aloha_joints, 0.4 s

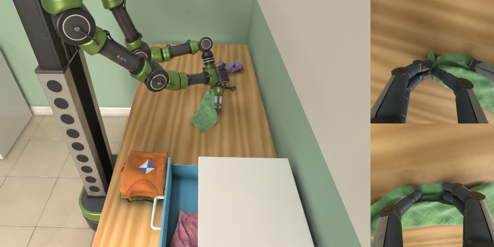R joints -29 36 44 36 -60 112, 599 127 799, 0 -2 -100, -11 -99 2, 40, tips 0 -29 146, 12 28 147, -12 28 147. L joints 10 10 89 36 -90 86, 577 255 837, 19 10 -98, 14 -99 -8, 0, tips 0 5 142, 12 -8 145, -12 -6 144. Torso joints 663. Base. Camera 472 -1086 1765, -3 74 -67, 100 3 -1
[0.179, 0.180, 1.556, 0.631, -1.567, 1.500, 0.00, 0.000, 0.005, 0.142, 0.012, -0.008, 0.145, -0.012, -0.006, 0.144, -0.505, 0.626, 0.764, 0.631, -1.046, 1.954, 0.32, 0.000, -0.029, 0.146, 0.012, 0.028, 0.147, -0.012, 0.028, 0.147, 0.663, 0.000, 0.000, 0.000]

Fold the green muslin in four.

[0.179, 0.179, 1.556, 0.631, -1.568, 1.500, 0.00, 0.000, -0.008, 0.134, 0.012, 0.007, 0.138, -0.012, 0.005, 0.138, -0.505, 0.626, 0.764, 0.631, -1.046, 1.953, 0.32, 0.000, -0.029, 0.146, 0.012, 0.028, 0.147, -0.012, 0.028, 0.147, 0.663, 0.000, 0.000, 0.000]
